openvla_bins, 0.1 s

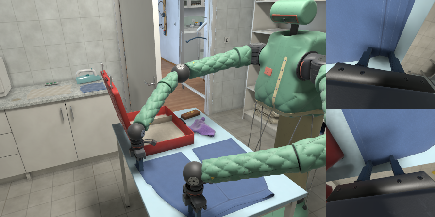R -124 306 1257, 5 91 41, 36 36 -86, 49. L 125 429 955, 4 91 41, 36 37 -86, 49. Base. Camera 808, -4 -91 -41

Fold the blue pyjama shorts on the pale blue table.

128 129 128 128 128 128 114 128 129 129 128 128 128 114 128 128 128
